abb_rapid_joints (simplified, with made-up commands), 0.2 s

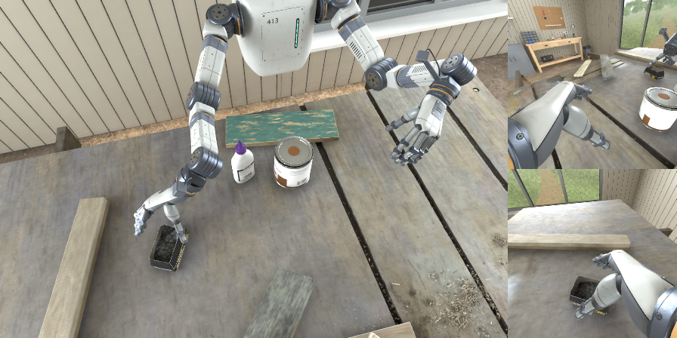R joints 72 24 -28 40 -12 -87 120, 637 -451 821, 57 -24 -78, -41 -91 -2, 96, tips 15 -12 123, 21 106 124, 4 106 125, -13 107 122, -28 104 102. L joints 56 19 7 76 61 -96 -3, 560 164 892, -2 -61 -79, -90 36 -25, 96, tips 15 12 123, 21 -106 124, 4 -106 125, -13 -107 122, -28 -104 102. Torso joints 370. Camera 982 -259 1572, -53 8 -84, 22 97 -5
T_ROB_R: MoveAbsJ [71.8,23.7,-28.4,40.0,-11.6,-87.5,120.1], v10, fine, tool0;
T_ROB_R: g_MoveTo 96.0;
T_ROB_R: Set_thumb [15.0,-12.1,123.1];
T_ROB_R: Set_index [21.1,105.7,124.2];
T_ROB_R: Set_middle [4.0,106.3,125.3];
T_ROB_R: Set_ring [-12.5,106.7,121.6];
T_ROB_R: Set_little [-28.1,104.4,102.2];
T_ROB_L: MoveAbsJ [56.3,19.1,6.7,75.8,61.5,-95.8,-3.1], v10, fine, tool0;
T_ROB_L: g_MoveTo 96.0;
T_ROB_L: Set_thumb [15.1,12.0,123.1];
T_ROB_L: Set_index [21.1,-105.7,124.2];
T_ROB_L: Set_middle [4.0,-106.2,125.3];
T_ROB_L: Set_ring [-12.5,-106.9,121.5];
T_ROB_L: Set_little [-28.2,-104.4,102.2];
Set_torso [370.2];

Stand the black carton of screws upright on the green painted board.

T_ROB_R: MoveAbsJ [70.1,23.7,-28.5,39.8,-11.9,-85.7,120.9], v40, fine, tool0;
T_ROB_R: g_MoveTo 93.3;
T_ROB_R: Set_thumb [15.0,-7.1,124.1];
T_ROB_R: Set_index [21.1,100.7,125.2];
T_ROB_R: Set_middle [4.0,101.3,125.3];
T_ROB_R: Set_ring [-12.5,101.7,121.6];
T_ROB_R: Set_little [-28.1,101.4,104.2];
T_ROB_L: MoveAbsJ [56.3,19.1,6.7,75.8,61.5,-95.7,-3.1], v10, fine, tool0;
